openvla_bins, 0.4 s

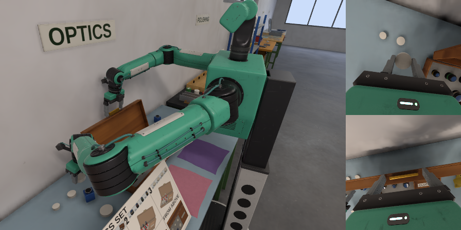R -330 -26 1165, -19 83 53, 46 -40 79, 105. L -406 269 907, -29 78 55, 38 -44 82, 45. Base. Camera 829, 6 -87 -48

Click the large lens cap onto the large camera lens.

139 111 124 126 128 128 227 128 128 128 128 128 128 81 128 128 128
